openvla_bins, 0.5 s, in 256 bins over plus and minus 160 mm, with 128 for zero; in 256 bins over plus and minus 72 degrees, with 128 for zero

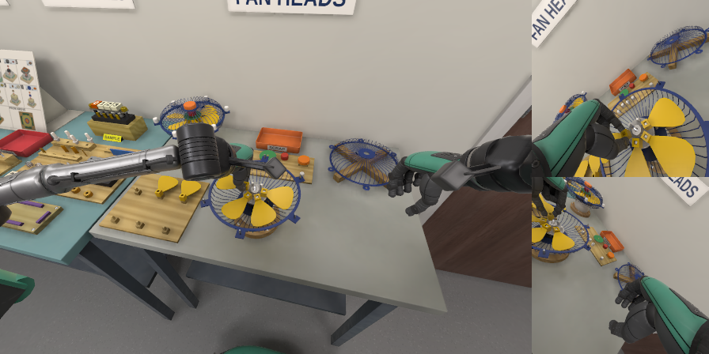R 264 44 426, 2 70 71, -21 -70 69, 30, tips 15 24 125, 21 69 126, 4 70 126, -12 70 122, -27 72 109. L -51 14 510, 0 63 78, -23 76 -61, 1, tips 15 -35 124, 16 -59 125, 6 -45 63, -11 -43 56, -22 -42 51. Base. Head 13 42. Camera 512, -1 -70 -72

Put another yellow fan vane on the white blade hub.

128 128 128 128 128 128 80 128 128 128 128 128 128 128 128 128 128 128 128 128 128 128 127 136 134 128 122 120 1 128 128 128 128 128 128 128 128 128 128 128 128 128 128 128 128 128 128 128 128
